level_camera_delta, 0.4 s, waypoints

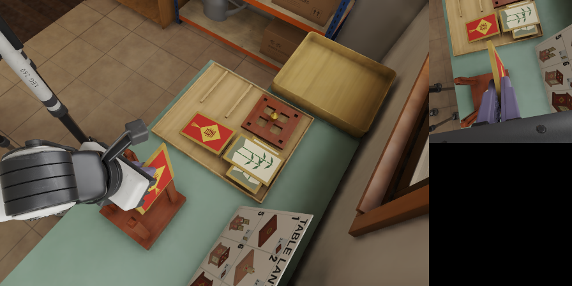R -104 486 187, 30 87 40, 82 -2 -57, 4. Base. Camera 875, 4 89 45, 100 -4 0

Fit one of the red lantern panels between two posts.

R479504494501499502496 B500500500
